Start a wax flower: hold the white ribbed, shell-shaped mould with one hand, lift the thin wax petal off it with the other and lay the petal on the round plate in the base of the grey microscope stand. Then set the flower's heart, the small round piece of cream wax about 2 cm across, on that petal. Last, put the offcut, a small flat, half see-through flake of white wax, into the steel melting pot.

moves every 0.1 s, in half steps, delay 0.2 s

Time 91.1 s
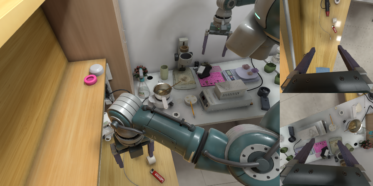C544 R570626428494600497406495533080e628564438 L477626303495600502595504532080e530567277

hold
R496498500502494500500 L500498502502500500500
R488496498504486502500 L498494508506500502500
R474490493510468504500 L495488518512500504500
R458484487516448507500 L495482528520502505500
R443478482522428505500 L493476536526502507500
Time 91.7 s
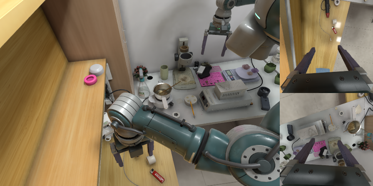C544 R567625428493600500403493522080e626564439 L477625305494600507595504532080e531567276

R433474480528416505500 L491472542532502509500
R427472478530410501500 L490468546534502509500
R429472478532410499500 L490466548534502509500
R427470478534410495500 L490466548536502509500
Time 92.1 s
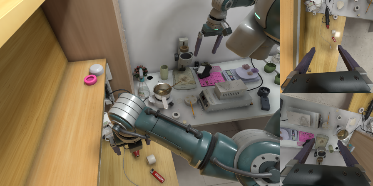C544 R555620424487598513406492466080e612568440 L476619313488596527595503531080e533568274

R427470478536410491500 L490466548536502509500
R425470477538410487500 L490466548536500509500
R427470480539414485500 L490464548534500511500
R429470480541416481500 L492464546534502511500
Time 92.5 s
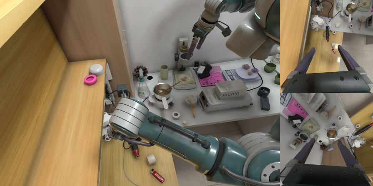C544 R539614419480594527446513417080e594571437 L473612323483585550595501531080e535570273

R427470478543416479500 L490464546534502509500
R429470478545416475500 L490464546536502509500
R427470478545418473500 L491464544536502509500
R429470478547422470500 L493464544534502509500
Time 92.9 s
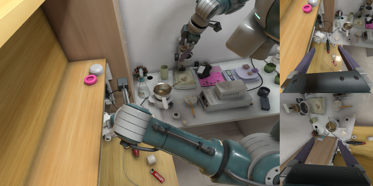C544 R524608415473587541504544410080e576567432 L472604332478569569595501530080e537573275

R429468478549424466500 L491462544534502511500
R429468476551426462500 L493460544534502511500
R427468476551428460500 L493460542536500509500
R429470476551430458500 L491460542536500509500
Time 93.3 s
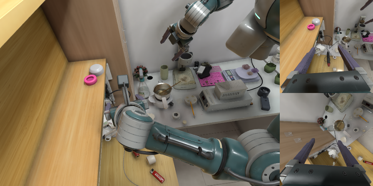C544 R510602410468577554558562447080e561559423 L470597341475549584596501529080e539576279

R429468478554432456500 L493462542536502509500
R429468476554436452500 L493460542534502511500
R429468476556438450500 L493460542534502511500
R433470476554444450500 L493462540532502509500
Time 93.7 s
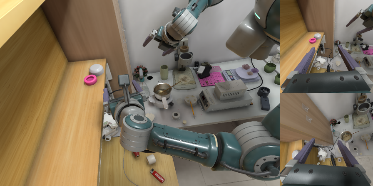C544 R495595406462566565588546504080e550549411 L468589350473525593596500528080e539579285

R441472480548452454500 L493466534530500507500
R453478482537464463500 L495474526522500507500
R468488489525476477500 L497484516514500504500
R484496493512488488500 L500492508508500502500
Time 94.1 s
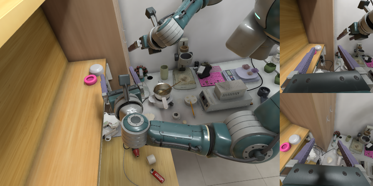C544 R483589402459555573589508544080e546543396 L467582357473504596596500527080e539580292

R494500498504494494500
hold
R500502500500500500500
hold
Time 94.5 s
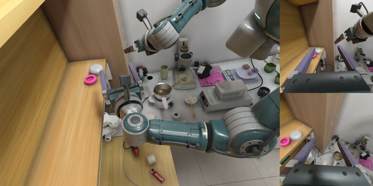C544 R481589401458553573587500550080e546543393 L467581358473500596596500527080e539580294

R500500498
hold
R500500500
R500504500 L500504500
R500510500e500506502 L500510500e498508498
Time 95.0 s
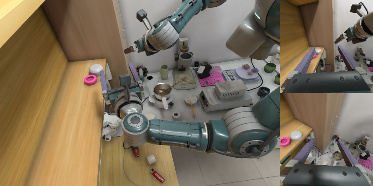C544 R481589401458553574587500549080e546543392 L467581358473500596596500527080e539580293

R500518500e500514502 L500516500e498518498
R500524500e500522502 L500524500e498526498
R500530500e500530502 L500530500e498530500
R500536500e500536500 L500538500e498536500
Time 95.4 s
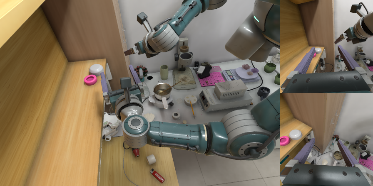C544 R481592401458553574587500550080e546546392 L467584358473500596596500527080e538583293

R500544500e500542500 L500542500e498540500
R500550500e500546498 L500548500e498542502
R500552500e502548498 L500552500e498542502
R500546500e500544500 L500546500e498542502
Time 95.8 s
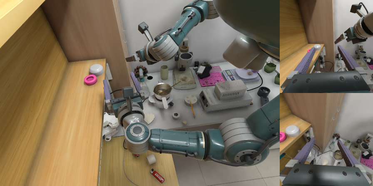C544 R481601401458553574587500549080e546554392 L467593358473500596596500527080e538591293

R500544498e500544500 L500544500e498542500
R500540500e500542500 L500542500e498542500
R500542500e500542500 L500542500e498542500
R500542500e500542502 L500542500e498542500
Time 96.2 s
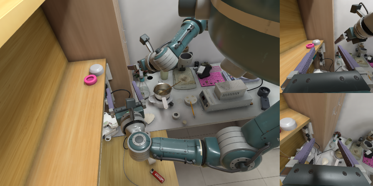C544 R481610401458553574587500550080e546564392 L467602358473500596596500527080e538600293

R500542500e500542502 L500540500e498542500
R500538500e500540502 L500538500e498542500
R500540500e500540500 L500542500e498542500
R500542500e500542500 L500544500e498542500
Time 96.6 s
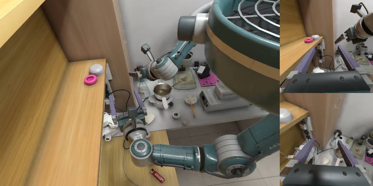C544 R481619401458553574587500549080e546572392 L467611358473500596596500527080e538608293

R500542500e500542500 L500542500e498542500
R500544500e500542500 L500542500e498542500
R500544500e500542500 L500542500e500542500
R500542500e500542500 L500544500e500542500
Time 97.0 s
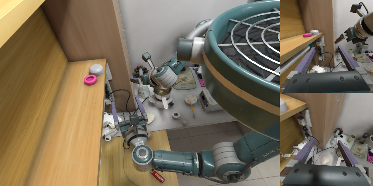C544 R481628401458553574587500549080e546581392 L467619358473500596596500527080e538617293

R500542500e500542500 L500542500e500542500
R500542500e500542500 L500542500e498542500
R500542500e500542500 L500542500e498542500
R500540500e500542500 L500542500e498542500
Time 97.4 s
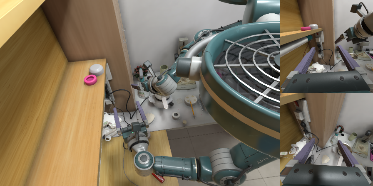C544 R481636401458553574587500549080e546590392 L467628358473500596596500527080e538626293

R500540500e500542500 L500540500e500542500
R500542500e500542500 L500540500e500542500
R500542500e500542500 L500542500e500542500
R500540500e500540500 L500542500e500542500
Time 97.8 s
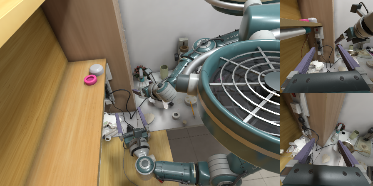C544 R481645401458553574587500549080e546598392 L467637358473500596596500527080e538634293

R500540500e500540500 L500542500e498542500
R500540500e500540502 L500540500e498542500
R500544500e500542500 L500542500e500542500
R500542500e500542500 L500542500e500542500
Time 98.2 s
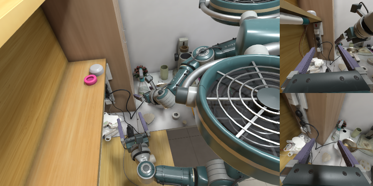C544 R481653401458553574587500549080e546607392 L467645358473500596596500527080e538643293

R500540500e500542500 L500540500e500542500
R500540500e500542500 L500540500e500542500
R500544500e500544500 L500542500e500542500
R500544498e500542500 L500544500e500542500
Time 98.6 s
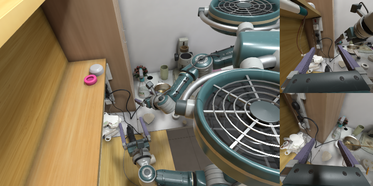C544 R481662401458553574587500549080e546615392 L467654358473500596596500527080e538652293

R500542498e500540500 L500542500e498542500
R500542500e500542500 L500542500e498544500
R500542500e500544502 L500542500e500544500
R500544500e500546500 L500546500e500544500
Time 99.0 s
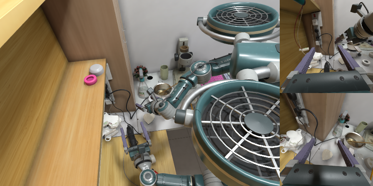C544 R481671401458553574587500549080e546624392 L467663358473500596596500527080e538660293

R500544500e500544500 L500544500e500542500
R500542500e500542500 L500542500e500542500
R500542500e500540502 L500540500e500542500
R500540500e500540502 L500538500e500542500
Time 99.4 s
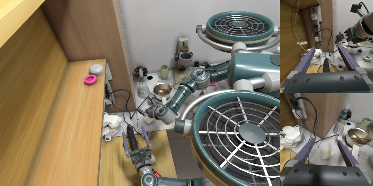C544 R481680401458553574587500549080e546633392 L467672358473500596596500527080e538669293

R498534500e500538504 L500534500e500542498
R500526500e498532504 L500528500e498540498
R500520500e498524504 L500522500e500528498
R500514500 L500514500e500516500
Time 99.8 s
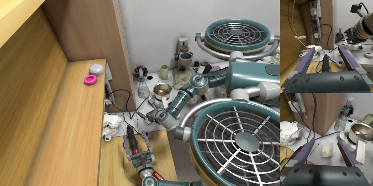C544 R481687401458553574587500550080e546641392 L467679358473500596596500527080e538678293

R500508500 L500508500
R500504500 L500504500
hold
hold
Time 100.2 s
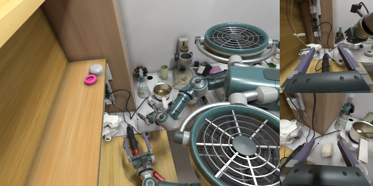C544 R481688401458553574587500549080e546643393 L467680358473500596596500527080e538680293

R500504500 L500504500
R500516500e500514500 L500516500e500516500
R500530500e500530502 L500530500e498532500
R500538500e500538502 L502538500e498540500
R500532500e500532502 L500532500e498532500
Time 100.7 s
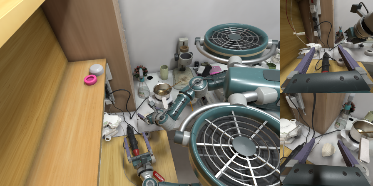C544 R481692401458553574587500549080e546646392 L467684358473500596596500527080e538683293

L500518500e500518500
hold
hold
R500502500
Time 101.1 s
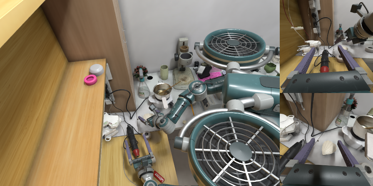C544 R481696401458553574587500549080e546650393 L467688358473500596596500527080e538687293

hold
hold
R506512496
R512522494
R518538501
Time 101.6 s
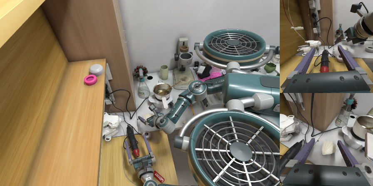C544 R481696401458553574587500549080e546650392 L467688358473500596596500527080e538687293

R522546509500502500500
R517542517
R511526516
R504514512
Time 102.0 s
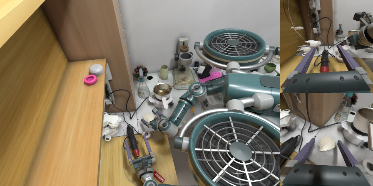C544 R485704402458553574587500549080e547655394 L467688358473500596596500527080e538687293

hold
R500500500
hold
hold
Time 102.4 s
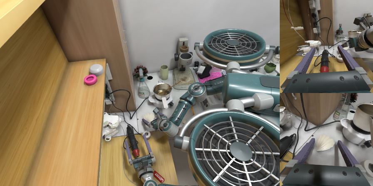C544 R485706403459553574587500549080e547655396 L467688358473500596596500527080e538687293

R498502502
R498506504
R498508504
R496510506
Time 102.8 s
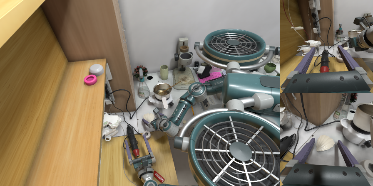C544 R485706404459553574587500549080e547656396 L467688358473500596596500527080e538687293

R496510506
R496510506
R498510504
R498510506
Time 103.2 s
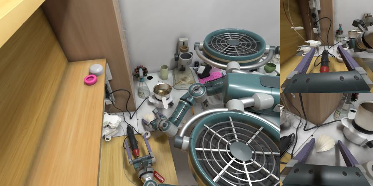C544 R484708405459553574587500549080e548657395 L467688358473500596596500527080e538687293

R496510506
R496508506
R498508504
R500510502
